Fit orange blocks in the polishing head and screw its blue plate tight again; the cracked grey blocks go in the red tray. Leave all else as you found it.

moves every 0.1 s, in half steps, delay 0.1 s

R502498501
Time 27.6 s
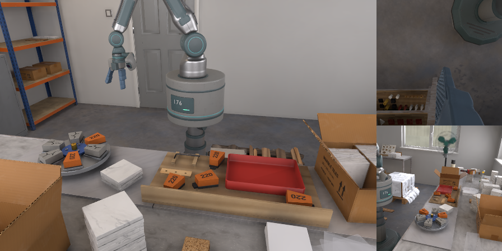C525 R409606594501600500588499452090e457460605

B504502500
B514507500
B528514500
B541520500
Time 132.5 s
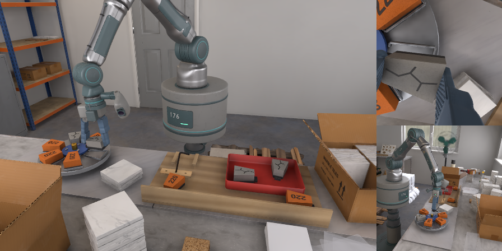C525 R424618460510599498598490482066e457481511

hold
R512472501
R527444499499498502500
R552420497499482502500
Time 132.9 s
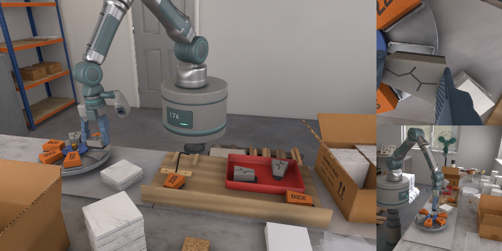C525 R426613460510600498598490483066e460478513

R578418496499462502500
R601440494498438499500
R614468493498418499500
R617490494498406499500
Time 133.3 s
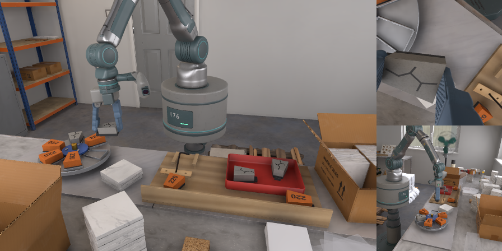C525 R444602459509600500597491521066e472469516

R616494493496404501500
R616496493496404501500
R614498493496404501500
R614498493498404499500
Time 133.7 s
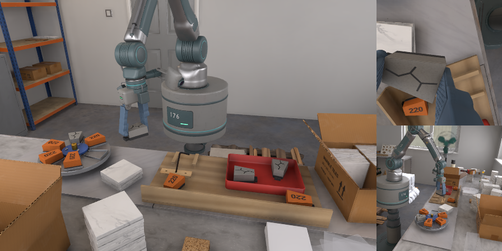C525 R467601457507600503563494578066e484466516

R614498493496404499500
R614496493496404499500
R614498493496404501500
R614498493496404501500
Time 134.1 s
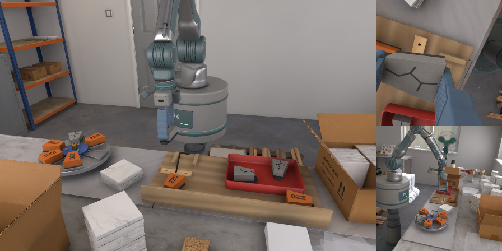C525 R490602455504600504501496600066e496465514

R614498493496404499500
R614496493496404499500
R614496493494404498500
R614498491494404500500
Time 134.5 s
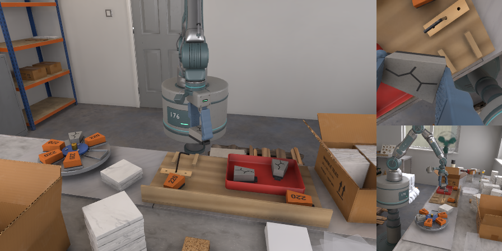C525 R512602453501600503438498578066e508465514

R614502493494406500500
R610518492496414499500
R603538492496426499500
R585562493496450499500
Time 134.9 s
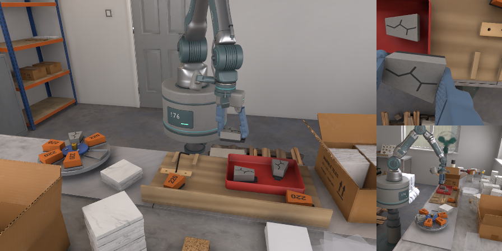C525 R534605451499600501404499529066e519469511

R567576497497472497500
R544572499499488498500
R527558499
R513532499
